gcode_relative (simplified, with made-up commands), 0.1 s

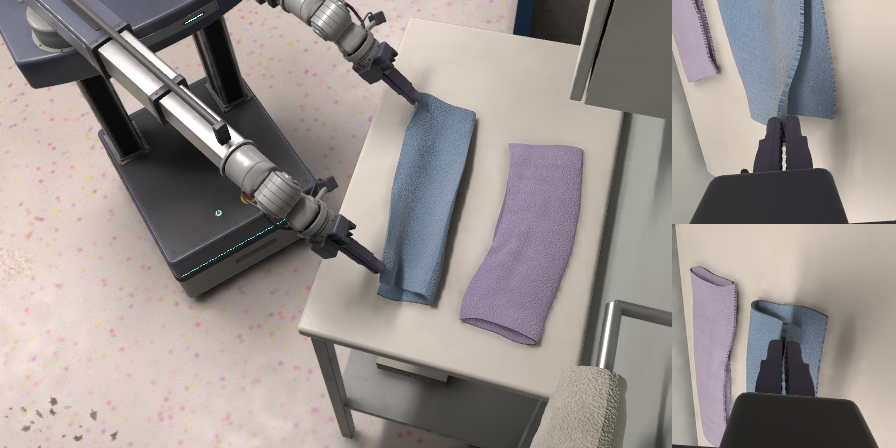R 869 93 875, 50 44 -75, -56 -49 -66, 3. L 589 360 875, 50 44 -75, -56 -49 -67, 3. Camera 1419 -190 2105, -47 19 -86, 51 86 -9

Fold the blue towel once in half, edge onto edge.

T1 G91 G1 X0.2 Y0.7 Z-7.2 A-1.8 B1.8 C-0.1 S0.0
T2 G91 G1 X0.3 Y0.4 Z-7.5 A-1.8 B1.9 C0.0 S0.0
